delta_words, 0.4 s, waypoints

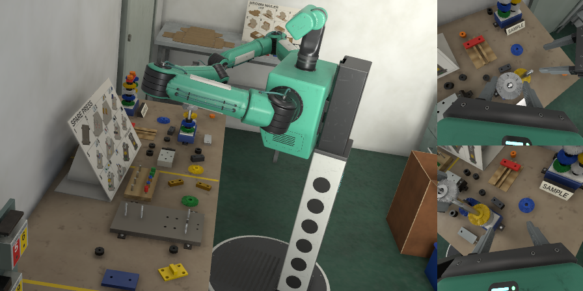R 10 858 2056, -45 82 -36, -62 1 79, 73. L 10 810 1908, -40 82 40, 71 0 71, 57. Base. Camera 1771, 7 46 89, 99 -15 0

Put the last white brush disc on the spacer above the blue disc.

L down 44 close 10 B500500500
